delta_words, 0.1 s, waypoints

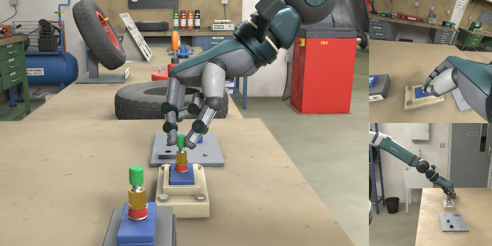R -4 158 513, -26 87 -42, -85 0 53, 3, tips 16 33 124, 16 58 126, 6 44 63. Camera 240, 0 26 96, 100 1 0

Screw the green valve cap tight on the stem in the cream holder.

R left 1 up 2 near 2 tipaway 17 ccw 20 tipright 6 open 5t500498500i499505500m500500502
